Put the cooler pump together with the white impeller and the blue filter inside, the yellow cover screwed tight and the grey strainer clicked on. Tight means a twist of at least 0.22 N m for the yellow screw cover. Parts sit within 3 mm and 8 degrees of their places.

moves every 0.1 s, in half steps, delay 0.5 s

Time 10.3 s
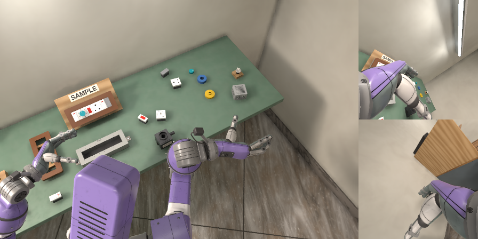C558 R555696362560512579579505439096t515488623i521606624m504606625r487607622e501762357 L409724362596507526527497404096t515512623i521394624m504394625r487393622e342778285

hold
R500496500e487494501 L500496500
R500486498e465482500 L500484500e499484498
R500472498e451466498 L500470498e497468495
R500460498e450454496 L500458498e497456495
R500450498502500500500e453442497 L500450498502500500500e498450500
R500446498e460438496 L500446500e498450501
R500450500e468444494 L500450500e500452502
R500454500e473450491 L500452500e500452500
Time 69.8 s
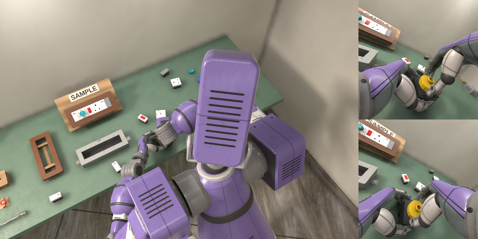C558 R480784406500600500487500599045t516516625i524576626m506576626r490543556e549728418 L477793404577545546551500414056t515490624i521419625m504419625r487419621e447768287

R502500499498394500500r500499506
R500498500498406501500r500499505e522432510
R500500498498418501500r500499504
R500500498498428501500
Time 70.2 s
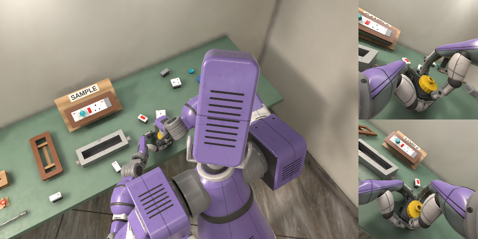C558 R480784406500600501439500579051t516513625i524579625m506579626r490543556e560720422 L477793404577545546551500414056t515490624i521419625m504419625r488419621e447768287

R500498502498442501500
R499498506500456502500e472462497
R497498505500460500500e500514500
R498500500500458500500
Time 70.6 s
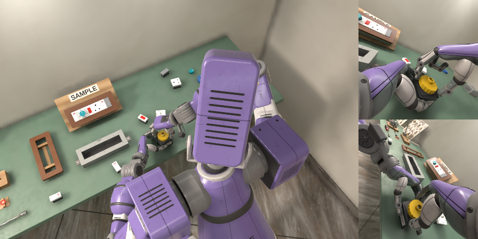C558 R481784406501600501401501516054t515512625i524581625m506582626r490541564e570708425 L477793404577545546551500414056t515490624i521419625m504419625r488419621e447768287

R500500498500456500500e516568500
R502500500500440500500
R501502502500414500500
R498500500500400500500
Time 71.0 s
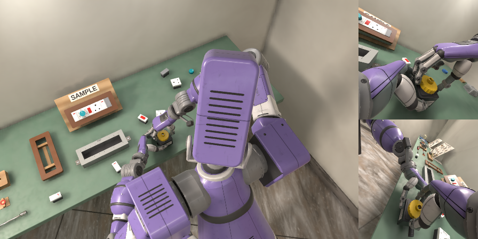C558 R481784406500600500404500473054t515512625i524581625m506582626r490540566e564695425 L477793404577545546551500414056t515490624i521419625m504419625r488419621e447768287

R499500498500394500500
R498500500500392500500e402514480
R498500500502392500500
R498500500502392499500
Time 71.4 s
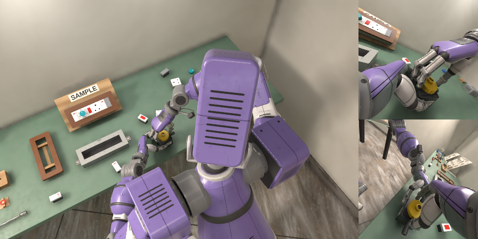C558 R481784406500600500419501441054t515512625i524581625m506582626r490540566e566708425 L477793404577545546551500414056t515490624i521419625m504419625r488419621e447768287

R500500500502390499500e403492459
R500502502504390499500e409478459
R500500502504392499500
R500500502505424497500
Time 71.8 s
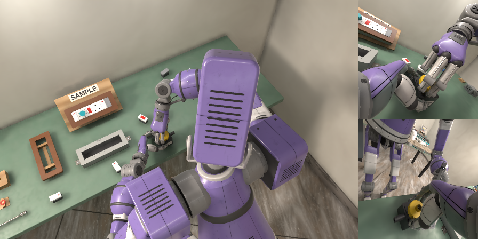C558 R481784406499600499481499402054t515512625i524581625m506582626r490540566e551715422 L477793404577545546551500414056t515490624i521419625m504419625r488419621e447768287

R500500502504466499500
hold
hold
R500500502
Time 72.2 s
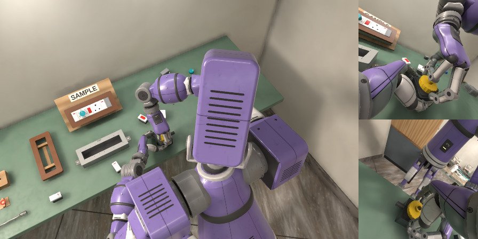C558 R480784406499600499557500418054t515512625i524581625m506582626r490540566e531714415 L477793404577545545551500414056t515490624i521419625m504419625r488419621e447768287

hold
Rt500504500i500496500m500496500
Rt500505500i500495500m500495500
R500500500500502500500t500505500i500495500m500495500
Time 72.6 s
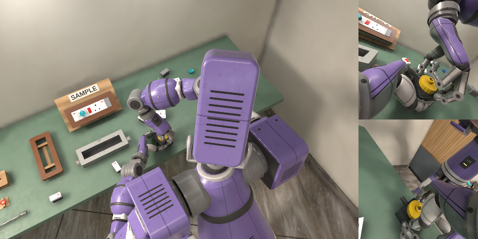C558 R480784406499600499581500441054t515512625i524581625m506582626r490540566e526713412 L477793404577545545551500414056t515490624i521419625m504419625r488419621e447768287

Rt500504500i500495500m500495500
R500500500500504500500t500499500i499499500m500495500
R500500500500510500500t500509498i499495499m500496498
R500502500500526500500t502523495i498489498m500490497r500500497e509498506
R500502500500562500500t503535490i498483496m500484494
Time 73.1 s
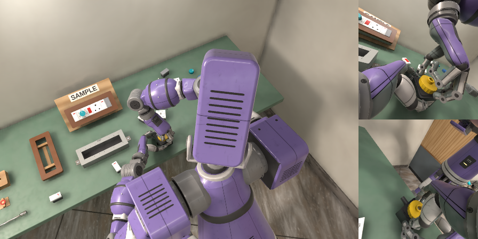C558 R480784406499600500581500441048t515515625i524578626m506578626r490540566e526713412 L477793404577545545551500414056t515490624i521419625m504419625r488419621e447768287

R500500500500594500500t503535490i498482496m500484495r500500497e558506533
R500500500498606501500t503535489i498481495m500482494r500500497
R500500502500608502500t504535489e591502539
R500500502500610500500r500500497
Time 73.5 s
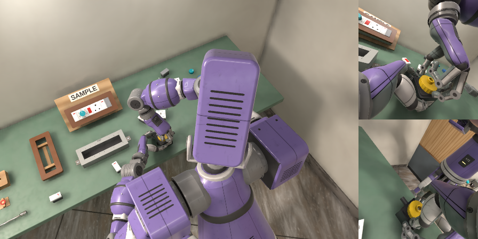C558 R481784406500600500578500438045t515516624i524575626m506576626r490540566e526713412 L477793404577545545551500414056t515490624i521419625m504419625r488419621e447768287

R500500502500612500500r500501497e604490530
R501500502500614502500
R501500502499606504500r500501498e588474518
R500500502499594504500e563456512
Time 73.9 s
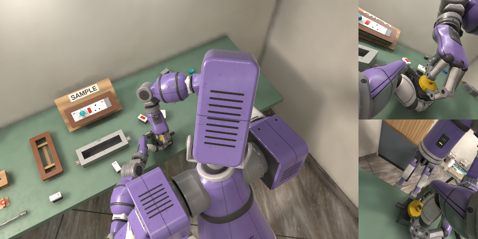C558 R480784406500600500531501405041t515519624i524575625m506575625r490540562e537714418 L477793404577545545551500414056t515490624i521419625m504419625r488419622e447768287

R500500502500580502500
R500500502500570500500r500501499e505430503
R502500500500558502500
R502500500500546502500e490448498
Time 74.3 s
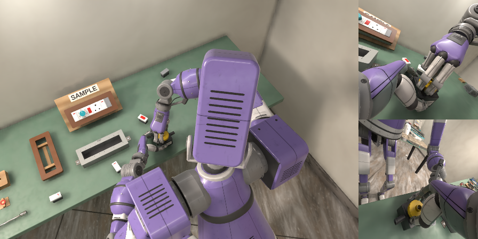C558 R480784406501600501453501412041t515519624i524575625m506575625r490541558e557712424 L477793404577545545551500414056t515490624i521419625m504419625r488419622e447768287

R502500499500540500500e506492500
R500500498498540500500e528538503
R500500500500542500500e541566502
R500500500500546500500
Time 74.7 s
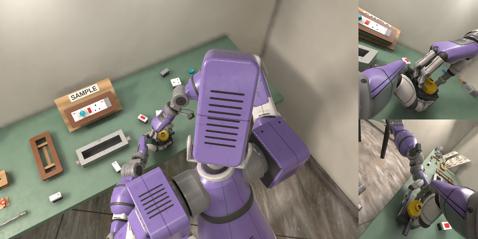C558 R480784406501600500410501455041t516519624i524575625m506575625r490542557e565701425 L477793404577545545551500414056t515490624i521419625m504419625r488419622e447768287

R500500502500550500500
R500500502500550500500
R500498502501552502500
R500498502501552502500
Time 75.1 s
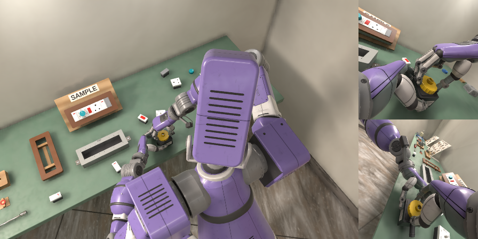C558 R480784406500600500401500486041t515519624i524575625m506575625r490543556e566698425 L477793404577545545551500414056t515490624i521419625m504419625r488419622e447768287

R500500502500550500500e483528496
R500500502500550500500
R500500502502552500500t508535489i497482496
R501500502500554500500e465522493
